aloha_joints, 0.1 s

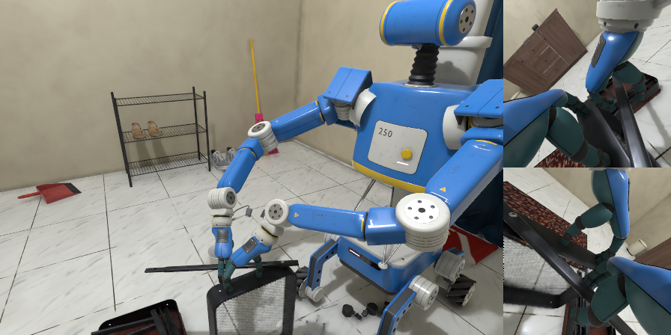R joints 47 48 -64 72 93 -37 -36, 622 -185 342, 0 1 -100, 59 81 1, 45, tips 15 17 124, 21 77 126, 4 77 125. L joints 60 12 -72 69 26 -64 71, 615 -101 374, 1 -1 -100, -99 14 -1, 79, tips 15 1 124, 21 -93 126, 4 -93 125. Torso joints 206. Base. Camera 956 411 983, -54 -74 -40, -81 59 0
[1.049, 0.202, -1.259, 1.199, 0.447, -1.111, 1.234, 0.82, 0.015, 0.001, 0.124, 0.021, -0.093, 0.126, 0.004, -0.093, 0.125, 0.822, 0.842, -1.122, 1.260, 1.619, -0.646, -0.627, 0.47, 0.015, 0.017, 0.124, 0.021, 0.077, 0.126, 0.004, 0.077, 0.125, 0.206, 0.000, 0.000, 0.000]

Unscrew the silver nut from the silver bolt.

[1.043, 0.197, -1.263, 1.183, 0.455, -1.103, 1.228, 0.82, 0.016, 0.000, 0.124, 0.021, -0.093, 0.126, 0.004, -0.093, 0.126, 0.827, 0.849, -1.120, 1.269, 1.618, -0.653, -0.619, 0.47, 0.015, 0.017, 0.124, 0.021, 0.076, 0.126, 0.004, 0.077, 0.125, 0.206, 0.000, 0.000, 0.000]
